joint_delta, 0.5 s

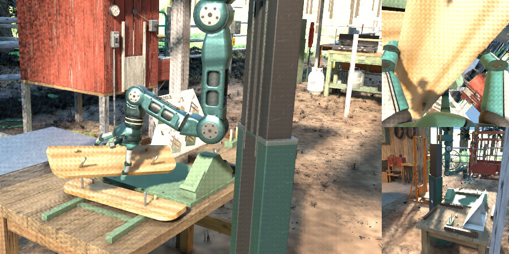R joints 30 -8 124 7 -110 41, 350 -197 159, 34 -56 -75, 19 -74 64, 136, tips 0 -96 146, 58 33 154, -57 33 154. Torso joints 782. Base. Camera 523 1294 641, -28 -93 -25, -96 28 4

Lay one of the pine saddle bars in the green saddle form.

R647523464396497068484t499545511i471481499m529475497 B500500500
